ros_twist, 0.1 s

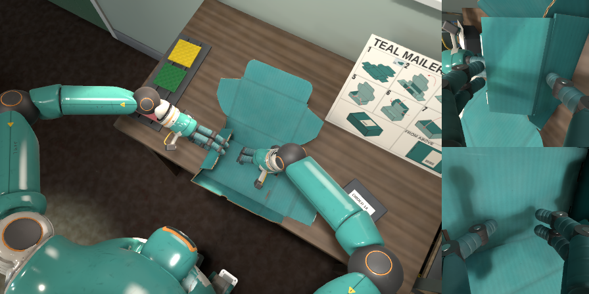R 467 -22 31, -3 42 -91, -11 90 42, 48, tips 0 -32 144, 12 33 146, -12 33 146. L 438 90 103, 5 -78 -62, -4 62 -78, 80, tips 0 49 145, 12 -47 147, -12 -48 146. Base. Camera 228 -149 1042, 22 23 -95, 51 -85 -8

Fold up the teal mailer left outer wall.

right_twist: {linear: {x: 0.000, y: 0.000, z: 0.000}, angular: {x: 0.00, y: 0.00, z: 0.00}}
right_gripper: {position: 0.066}
right_thumb: {thumb_x: 0.000, thumb_y: -0.010, thumb_z: 0.003}
right_index: {index_x: 0.000, index_y: 0.000, index_z: 0.000}
right_middle: {middle_x: 0.000, middle_y: 0.000, middle_z: 0.000}
left_twist: {linear: {x: -0.007, y: 0.141, z: 0.019}, angular: {x: 0.27, y: 0.00, z: 0.00}}
left_gripper: {position: 0.076}
left_thumb: {thumb_x: 0.000, thumb_y: 0.000, thumb_z: 0.000}
left_index: {index_x: 0.000, index_y: 0.000, index_z: 0.000}
left_middle: {middle_x: 0.000, middle_y: 0.000, middle_z: 0.000}
cmd_vel: {linear: {x: 0.000, y: 0.000}, angular: {z: 0.00}}
